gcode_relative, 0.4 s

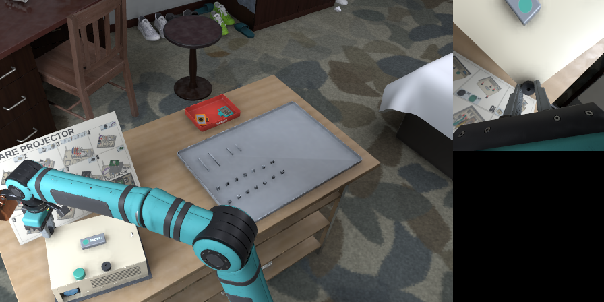R 775 158 116, 0 1 -100, -46 89 1, 23. Camera -11 498 1216, 35 -60 -72, -83 -55 6

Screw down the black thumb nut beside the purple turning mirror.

G91 G1 X0.1 Y0.2 Z0.2 A0.0 B-0.2 C46.9 S40.1
